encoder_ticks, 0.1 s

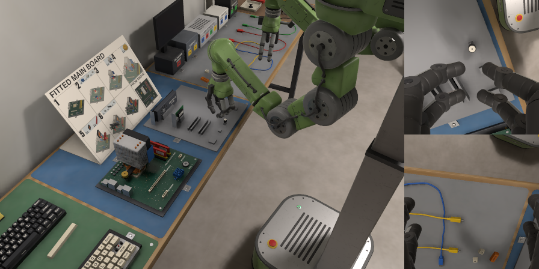R joints 6 -18 77 58 112 157 -4, 479 -237 159, 0 0 -100, -34 94 0, 126, tips 18 -74 147, 18 74 147, -18 74 147, -18 -74 147. L joints -10 -9 38 87 112 156 108, 452 135 79, 0 1 -100, -97 26 0, 18, tips 18 19 144, 18 -15 143, -18 -15 143, -18 15 143. Torso joints 747. Base. Camera -148 957 930, 46 -56 -69, -78 -63 -2
2111,1840,2919,2707,3321,3835,2006,126,18,-74,147,18,74,147,-18,74,147,-18,-74,147,1935,1944,2477,3041,3326,3825,3272,18,18,19,144,18,-15,143,-18,-15,143,-18,15,143,747,0,0,2048

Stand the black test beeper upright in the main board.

2111,1840,2919,2707,3321,3835,2006,126,18,-74,147,18,74,147,-18,74,147,-18,-74,147,1892,1963,2407,3077,3377,3776,3338,18,18,17,145,18,-12,144,-18,-13,144,-18,13,144,747,0,0,2048
